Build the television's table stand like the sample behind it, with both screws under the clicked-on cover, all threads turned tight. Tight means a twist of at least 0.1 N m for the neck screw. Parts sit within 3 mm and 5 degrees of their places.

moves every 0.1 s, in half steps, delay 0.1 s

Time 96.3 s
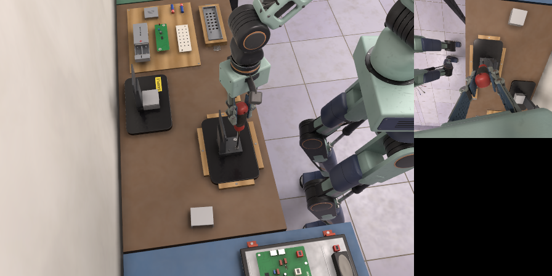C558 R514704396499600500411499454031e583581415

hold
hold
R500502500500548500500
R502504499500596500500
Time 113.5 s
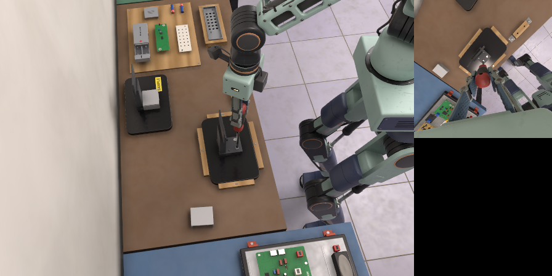C558 R513704396500600500552501586031e587585398

R502504499500614500500
R503504500500614500500e507520458
R503504500500616500500
R502504499502616499500
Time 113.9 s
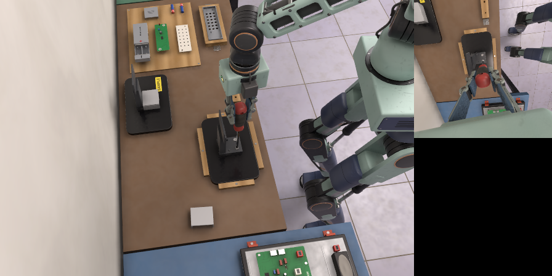C558 R514704396500600499599501517031e588589390

R502504499502614499500
R502504499502616499500e508536447
R503504500502616499500
R503502497502608499500
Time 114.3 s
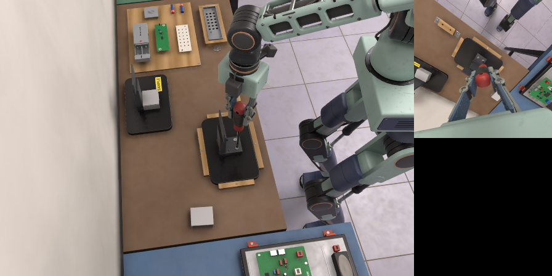C558 R514704396500600499577500436031e590594380

R503496497502566499500
R502490499502516499500
R501490502500456500500
R498496501499410498500e495472535
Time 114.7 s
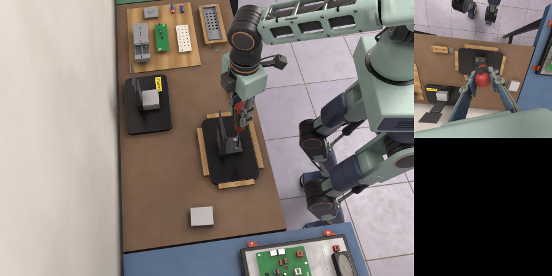C558 R514703396500600500553500415031e592598375

R498498501499392498500
R499500498499386498500
R500500500498386501500
R500498500498388501500e495476541
